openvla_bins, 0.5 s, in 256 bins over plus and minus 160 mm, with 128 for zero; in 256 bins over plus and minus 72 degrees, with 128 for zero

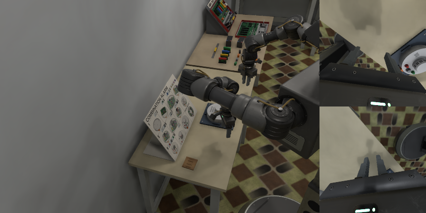R 550 -151 1828, 9 76 65, 60 48 -64, 22. L 354 127 1530, 9 75 65, -13 -64 76, 72. Base. Camera 1227, -9 -76 -65

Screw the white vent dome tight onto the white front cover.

done
